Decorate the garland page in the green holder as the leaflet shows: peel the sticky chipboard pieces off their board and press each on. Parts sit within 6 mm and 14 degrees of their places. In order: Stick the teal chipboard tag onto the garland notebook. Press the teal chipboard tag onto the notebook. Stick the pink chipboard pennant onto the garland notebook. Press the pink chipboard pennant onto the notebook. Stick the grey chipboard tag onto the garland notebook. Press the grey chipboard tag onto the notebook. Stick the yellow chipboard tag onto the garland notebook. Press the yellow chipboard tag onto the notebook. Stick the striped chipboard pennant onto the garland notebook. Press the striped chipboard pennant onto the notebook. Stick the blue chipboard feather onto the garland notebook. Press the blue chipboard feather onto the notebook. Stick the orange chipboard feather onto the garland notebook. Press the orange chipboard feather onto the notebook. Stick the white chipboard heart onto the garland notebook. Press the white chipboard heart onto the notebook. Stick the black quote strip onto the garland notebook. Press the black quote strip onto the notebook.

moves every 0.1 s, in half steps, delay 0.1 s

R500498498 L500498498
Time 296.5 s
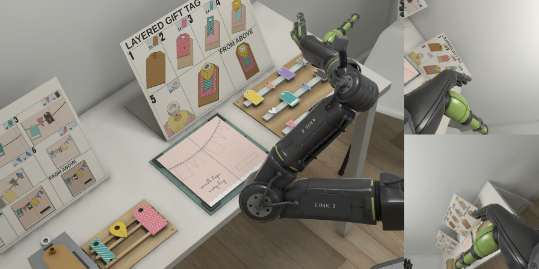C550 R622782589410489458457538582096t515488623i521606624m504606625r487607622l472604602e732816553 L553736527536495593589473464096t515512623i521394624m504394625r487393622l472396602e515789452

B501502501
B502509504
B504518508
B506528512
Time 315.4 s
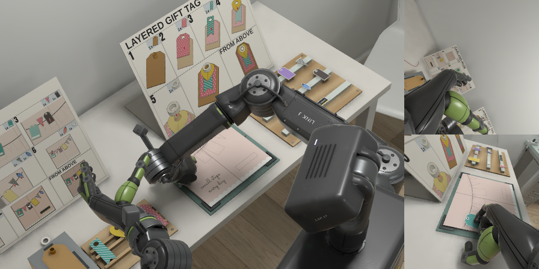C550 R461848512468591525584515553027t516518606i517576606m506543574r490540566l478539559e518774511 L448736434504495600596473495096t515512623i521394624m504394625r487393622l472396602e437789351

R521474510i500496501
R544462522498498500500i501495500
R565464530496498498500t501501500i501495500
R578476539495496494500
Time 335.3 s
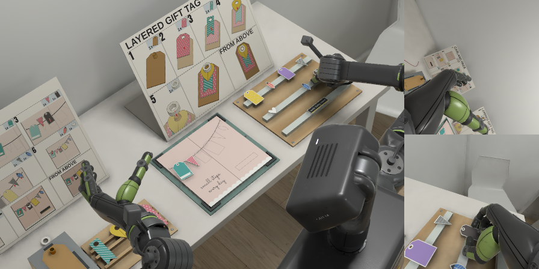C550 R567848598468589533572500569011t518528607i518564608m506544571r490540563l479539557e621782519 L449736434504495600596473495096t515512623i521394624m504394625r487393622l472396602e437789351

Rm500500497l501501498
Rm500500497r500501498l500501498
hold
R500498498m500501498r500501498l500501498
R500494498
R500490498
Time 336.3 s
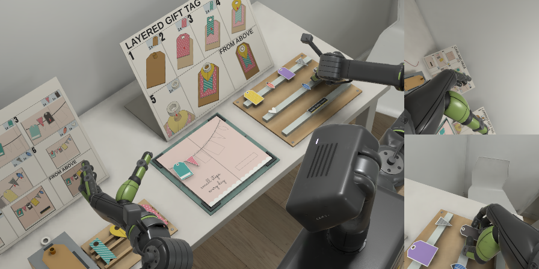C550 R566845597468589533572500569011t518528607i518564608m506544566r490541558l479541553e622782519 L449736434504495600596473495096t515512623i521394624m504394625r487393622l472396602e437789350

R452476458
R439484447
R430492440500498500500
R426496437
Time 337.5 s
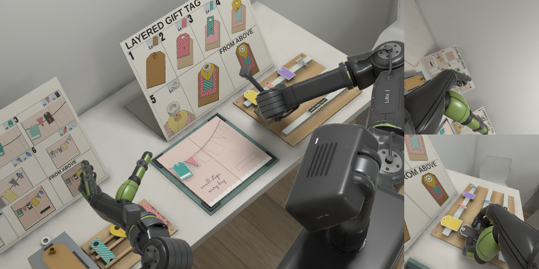C550 R522841562467589532570500571011t518528607i517564609m506543568r490541560l478540554e592775533 L449736434504495600596473495096t515512623i521394624m504394625r487393622l472396602e437789351

R426498437500498500500
R426498437500496500500
R428498434
R428500436e407496489
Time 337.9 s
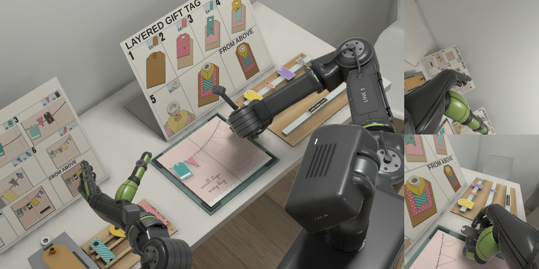C550 R505841548467589531569500573011t518528607i517564609m506543568r490541560l478540554e571775535 L448736434504495600596473495096t515512623i521394624m504394625r487393622l472396602e437789351

R428504438500498500500
R432506442
R441512447t499500499i501496497r500500501
R452514458
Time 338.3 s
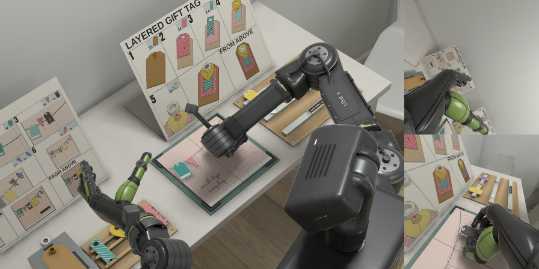C550 R489842535467589531568500573011t518528607i517564609m506543568r490541560l478540554e551775531 L448736434504495600596473495096t515512623i521394624m504394625r487393622l472396602e437789351

R465510467
R478506480
R491502491
hold
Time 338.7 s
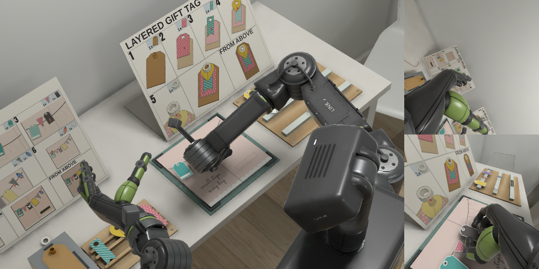C550 R480845527467589531568500573011t517527607i518563607m506543568r490541560l478540555e540778527 L448736434504495600596473495096t515512623i521394624m504394625r487393622l472396602e437789351

hold
hold
hold
R502498502
R504498502
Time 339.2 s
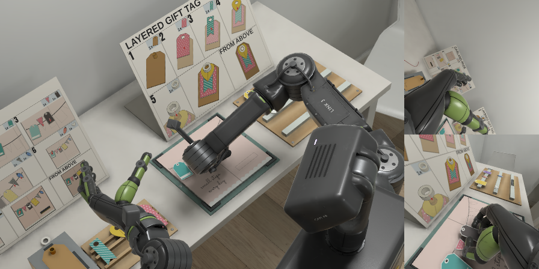C550 R480846527466589531568500574011t517527607i518563607m506543568r490541560l478540555e540778527 L448736434504495600596473495096t515512623i521394624m504394625r487393622l472396602e437789351

R504498502
hold
hold
R504506502493498507500
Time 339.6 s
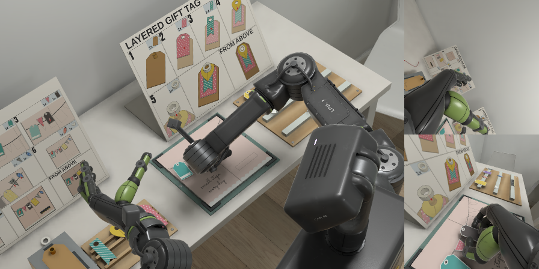C550 R481846527466589531568500574011t517527607i518563607m506543568r490541560l478540555e540778527 L448736434504495600596473495096t515512623i521394624m504394625r487393622l472396602e437789351

R504514502487496511500
R504516500491498509500
R502514500
R502508500t499502499i500497500
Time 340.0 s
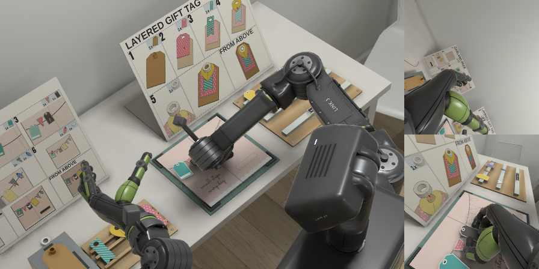C550 R481849527461589525567509574011t517527607i518563607m506543568r490541560l478540555e544779529 L448736434504495600596473495096t515512623i521394624m504394625r487393622l472396602e437789351

hold
hold
hold
R502502500498500500500
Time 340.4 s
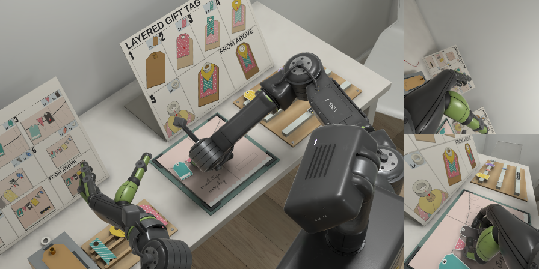C550 R481849527461589525567508574011t517527607i518563608m506543568r490541560l478540555e544780529 L448736434504495600596473495096t515512623i521394624m504394625r487393622l472396602e437789351

Rt500502498i501497498
R502504500t500503498m500501499r500500499
Ri501496498l500500499
Ri500496499m500501498r500501498
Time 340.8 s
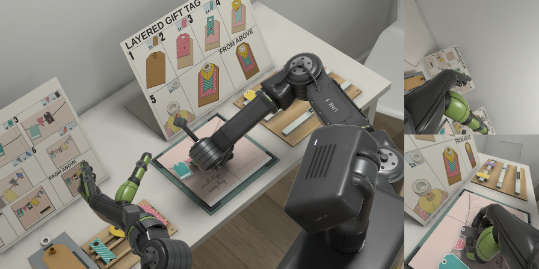C550 R481850527461589524567509574011t517527607i518564607m506544567r490541560l478540555e544780529 L448736434504495600596473495096t515512623i521394624m504394625r487393622l472396602e437789351

Rl500501499
Ri500497499
R502500500t500501500i501499500m500500501r500500501l501500500
Rt500499500i500501500r500499501l500499501
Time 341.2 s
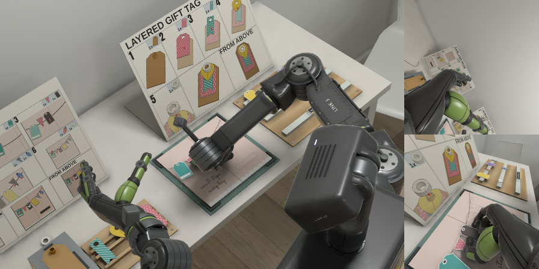C550 R481850527461589524567509574012t517527607i518564607m506545566r490542559l478541553e544780529 L448736434504495600596473495096t515512623i521394624m504394625r487393622l472396602e437789351

R502498500t500496500i500503500
Rt499494501i499506500
R502494500t499494499i499509500m500499503r500500502l500500502
R500490498t499497500i498509501m500499505r500501503l501499503
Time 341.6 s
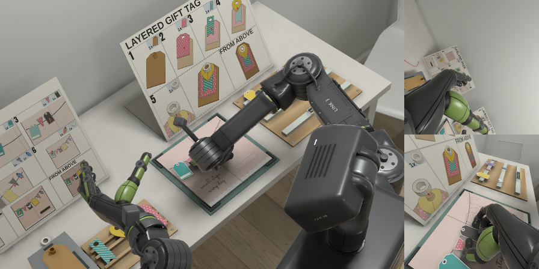C550 R481849528461589524567509574018t517523608i518568607m506545567r490541560l478540554e544780529 L448736434504495600596473495096t515512623i521394624m504394625r487393622l472396602e437789351

R493482493496500500500t500498499i499505501m500499505r500500503
R487478487492500499500t500500499i500500501m500500504l501499503
R478486482488500497500r500500502
R474500476486500497500r500500502
